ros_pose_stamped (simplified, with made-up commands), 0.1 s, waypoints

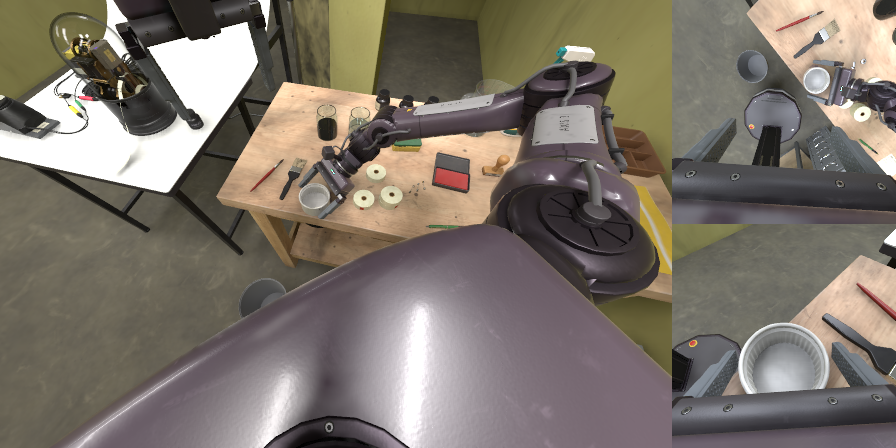R 457 -168 32, 5 77 -64, 100 0 7, 110. L 439 -64 393, 0 0 -100, 0 -100 0, 110. Camera 110 -36 579, 39 -24 -89, -52 -85 0
right_pose: {position: {x: 0.4575, y: -0.1683, z: 0.0318}, orientation: {x: -0.630, y: -0.650, z: -0.323, w: 0.275}}
right_gripper: {position: 0.1100}
left_pose: {position: {x: 0.4391, y: -0.0638, z: 0.3931}, orientation: {x: -1.000, y: 0.000, z: 0.001, w: 0.001}}
left_gripper: {position: 0.1100}

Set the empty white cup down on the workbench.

right_pose: {position: {x: 0.4565, y: -0.1875, z: 0.0527}, orientation: {x: -0.628, y: -0.654, z: -0.324, w: 0.270}}
left_pose: {position: {x: 0.4392, y: -0.0636, z: 0.3934}, orientation: {x: -1.000, y: 0.000, z: 0.001, w: 0.000}}
